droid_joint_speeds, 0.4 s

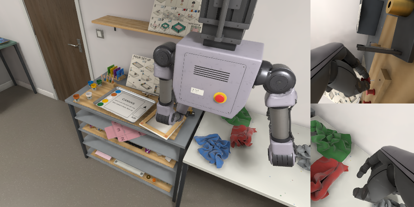R joints -14 22 131 16 -84 14, 380 -329 253, -8 0 -100, 100 0 -8, 11, tips 15 28 125, 22 65 126, 5 43 74, -11 40 66, -27 38 59. L joints -7 -3 64 -101 -30 66, 458 300 56, 25 68 -69, -96 10 -24, 0, tips 14 -35 125, 21 -54 126, 5 -44 66, -12 -42 59, -27 -39 54. Torso joints 737. Base. Camera -722 -86 1019, 71 34 -61, 44 -90 2

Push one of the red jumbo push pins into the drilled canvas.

[0.00, 0.00, 0.00, 0.00, 0.00, 0.00, 0.88, 0.000, 0.000, 0.000, 0.000, 0.000, 0.000, 0.000, 0.000, 0.000, 0.000, 0.000, 0.000, 0.000, 0.000, 0.000, 0.03, 0.01, -0.10, -0.10, -0.01, 0.13, 0.99, 0.000, 0.000, 0.000, 0.000, 0.000, 0.000, 0.000, 0.000, 0.000, 0.000, 0.000, 0.000, 0.000, 0.000, 0.000, 0.000, 0.000, 0.000, 0.000]
